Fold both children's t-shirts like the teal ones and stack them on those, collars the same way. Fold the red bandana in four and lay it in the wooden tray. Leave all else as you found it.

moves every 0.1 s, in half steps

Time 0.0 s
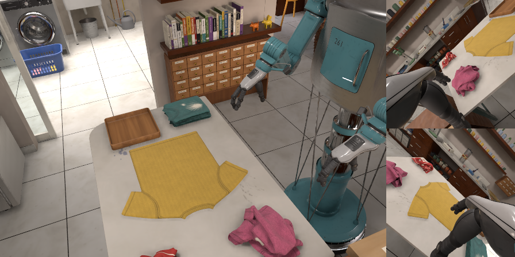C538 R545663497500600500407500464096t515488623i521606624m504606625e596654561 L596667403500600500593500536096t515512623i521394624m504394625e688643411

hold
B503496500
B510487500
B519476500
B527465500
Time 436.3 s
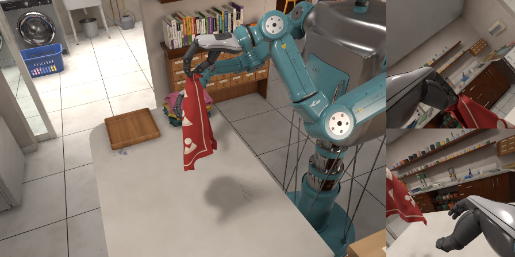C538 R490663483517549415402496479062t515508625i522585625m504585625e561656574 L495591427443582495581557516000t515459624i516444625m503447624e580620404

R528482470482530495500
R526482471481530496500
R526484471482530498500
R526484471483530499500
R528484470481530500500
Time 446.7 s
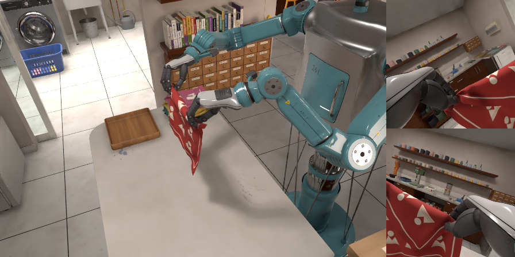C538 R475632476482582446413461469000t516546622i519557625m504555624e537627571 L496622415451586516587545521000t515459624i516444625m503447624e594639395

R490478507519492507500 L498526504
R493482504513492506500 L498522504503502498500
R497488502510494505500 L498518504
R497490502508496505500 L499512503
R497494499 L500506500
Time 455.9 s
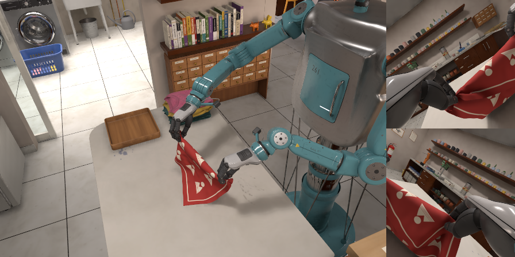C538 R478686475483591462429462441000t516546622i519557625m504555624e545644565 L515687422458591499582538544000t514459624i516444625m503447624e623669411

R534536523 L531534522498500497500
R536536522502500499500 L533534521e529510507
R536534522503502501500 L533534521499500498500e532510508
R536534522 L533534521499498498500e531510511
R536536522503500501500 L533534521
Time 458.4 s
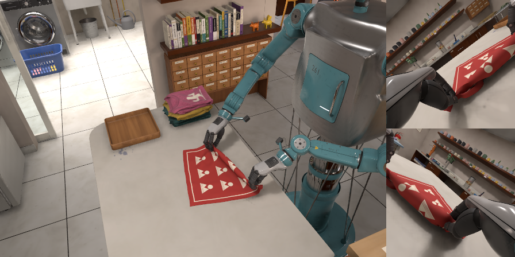C538 R508718495481594470428466440000t516546622i519557625m504555624e574661581 L544718441465593495583534544000t514459624i516444625m503447624e647675422

hold
hold
hold
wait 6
R501500502501500497500t502517492i501482493m501495498 L501500502t504477490i503516494m501505498
R501500502502500496500t501504499i501492497m501500500 L503500501501500497500t502491496i503508497m501499500
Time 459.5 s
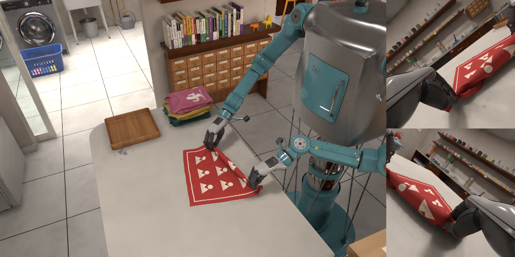C538 R508718495482594470428467439000t516546622i520557626m504555624e573661582 L544718441465593495583534544000t515459624i517444625m503447624e647675422

R502500503502500496500t499492502i501499499m500503501 L504500499501500494500t501503500i503501500m501496501
R504498502503500498500t498485502i499506499m500508501 L504498499503500493500t500511500i503493500m500490501
R502498503505502497500t498488502i500502499m499504501 Lt499507501i503496501m500495501
R501498502504502495500t499488501i500507500m500507500 L503498501502500496500t499510501i502492501m500493501
R501498502504500495500t500496501i500503501m500503501 L504498499501500494500t500504500i500497500m500497500
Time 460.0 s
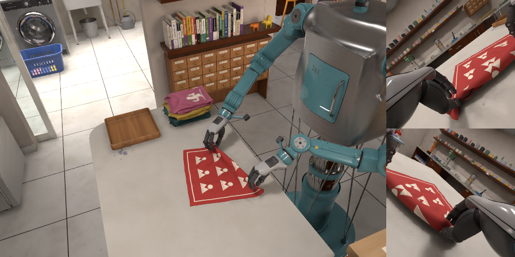C538 R509718496485595473426471439014t515532624i521561625m504561625e572660582 L545718441469595496585529544014t515468624i522439626m504439625e647675421

R502500503504500495500t501493500i500507501m500507500 L506498501501500494500t500507500i499493500m500493500
R502500503t501498500i500503500m500503500 L504500502501500494500t500501500i499499500m500499500
R503500501503500498500t500494500i500506500m500506500 L503500501502498496500t500505500i500494500m500494500
Lt500505500i500495500m500495500
Rt500496500m500504500 L502500499501500497500
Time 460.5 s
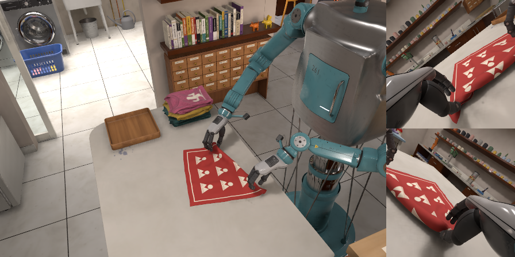C538 R509718496487596476425475438030t515524624i521569625m504569625e571659582 L546717441473596497585526546029t515475624i521431625m504431625e647675421

hold
R500498500 L500500500500500500500
hold
hold
hold
hold
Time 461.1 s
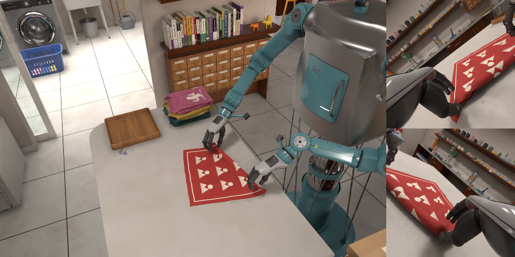C538 R509717496487596476425475438033t515523624i521570625m504571625e571659582 L546717441473596498585525546033t515477624i521429625m504429625e647675421

R501494502501500497500t500498500i500503500m500502500 L501492502501500497500t500502500i500498500m500498500
R504488502502500496500 L504482502499500496500
R505478504505500497500i500502500e488486510 L505470504500500493500
R505472504507500496500e485482510 L505464504502500492500
R502466503508502495500e484482508 L499462503503500491500
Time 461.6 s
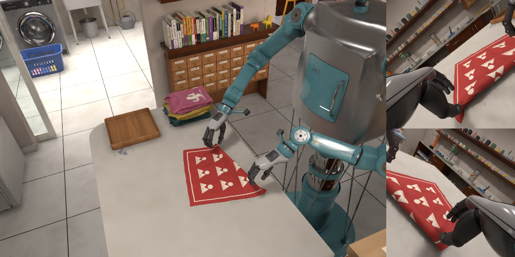C538 R511712497490597480424480438037t515521624i521573626m504573625e569656584 L548711442478598499587520546037t515479624i521427625m504427625e646675421

R501466502508502495500 L496464501503500491500
R497468499506502494500 L487466499502502492500
R491470497506502494500 L480468499502504492500
R485472495506504494500 L471470495503506493500e455496489
R478472493506506494500 L461472492503506493500e445488474
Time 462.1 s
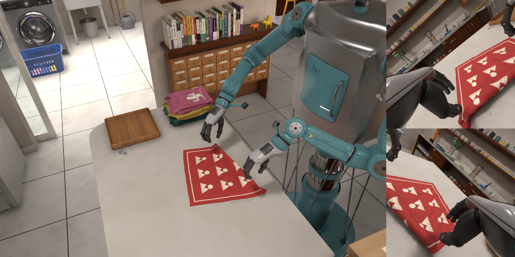C538 R509704497495599486422487439037t515521624i521573626m504573625e564653584 L543703442485599501589513543037t515479624i521427625m504427625e638674421

R472474490504510495500 L451476487503508493500e437482465
R466476489504510495500 L445478486501510494500e436480472
R466480489504510495500 L442484485502510496500
R466482489503510498500 L444486487501510497500
R473488491502510499500 L455492489502508499500e457478482
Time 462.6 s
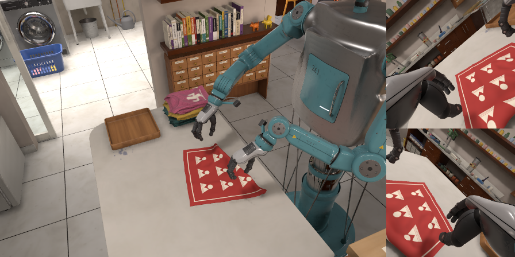C538 R500699494498599489416492446037t515521624i521573626m504573625e558653577 L529698438490599504593508536037t515479624i521427625m504427625e622670415

R481492493 L468496492500506500500e468478473
R491494497500504500500 L484498494e481486479
L494500499
hold
R500500500
hold
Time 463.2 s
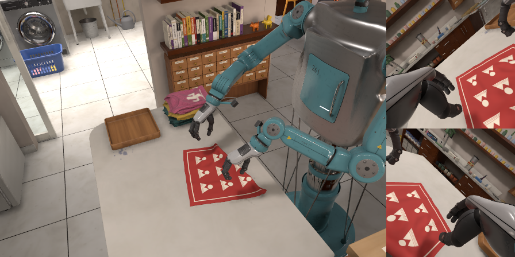C538 R499698493497599490415492448037t515521624i521573626m504573625e557653575 L526698437490599504594508534037t515479624i521427625m504427625e618667411

R497500499500502500500t500502500i500499500 L494500499500502500500t501498500i500502500m500501500
R491500501502506499500t501507499i500495499m500498499 L482498498499504498500t501491499i500506499m500503499
R484498501504512499500t500503500i500497500m500498500 L463498495499506496500t501497500i500502500m500501500
R478496503504520499500t500504500i500497500 L445496493499510496500t501492498i500505499m500503499
R474496500506524498500t500509498i500494499m500496500 L435496492498512497500t500502500i500499500m500501500
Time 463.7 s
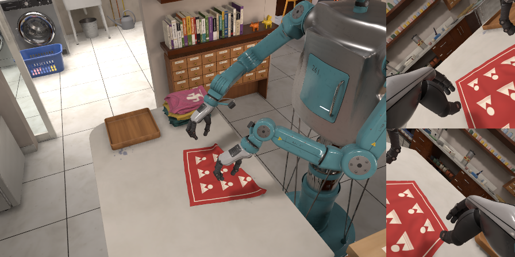C538 R495697494497600492410494458029t515526624i521569625m504571625e556653572 L517697436493600504596506528026t516472623i521432625m504430625e612664411

R472496501505524497500t500501500i500499500m500499500 L431496490497514495500
R472496501505524497500t500496500i500502500 L430496491497514495500t499504501
R471496502506526498500 L429494489497514495500
R471496502506526498500 L430494491498512497500
R471494502505524497500 L432496492498512497500
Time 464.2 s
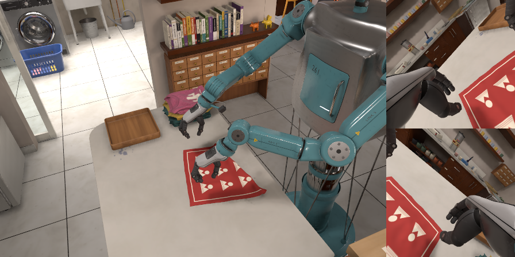C538 R487696495499600498402498479031t515524624i521570625m504570625e553654563 L499696433498600502599501517031t515476624i521430625m504430625e595653415

R475496502505520497500 L443496494498512497500
R481496500503516498500 L456496495498510497500
R490498499503510501500 L473498496
L489500498
hold
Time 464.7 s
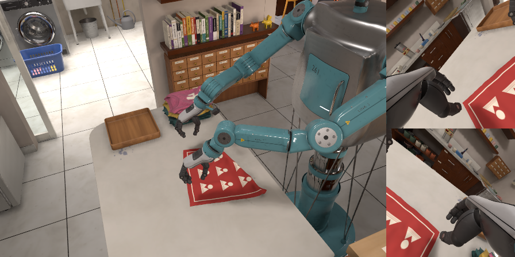C538 R484696495500600500401500489031t515524624i521570625m504570625e551653557 L491696432500600500599499511031t515476624i521430625m504430625e586644419

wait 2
L500500500
R500506500 L500504500
R500518500e508528490 L500518500e501522504
R500536500499500498500e515558483 L500536500e501548509
R500552500e518572481 L500552500e502564511
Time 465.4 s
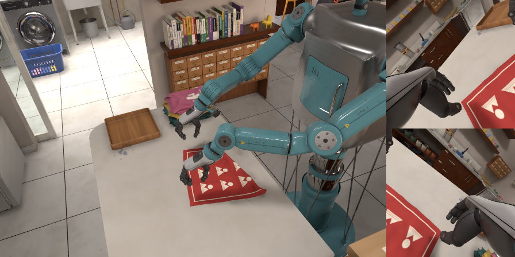C538 R484700495500600500401500489031t515524624i521570625m504570625e553659556 L491700432500600500599500511031t515476624i521430625m504430625e586649420

R499556498e518572481 L498556501e500562512
R500552500e515566483 L500552500e501558509
R500542500e512560485 L500542500e501556504
R500540500e510558486 L500540500e501556504
R500538500e511558483 L500538500e502556506
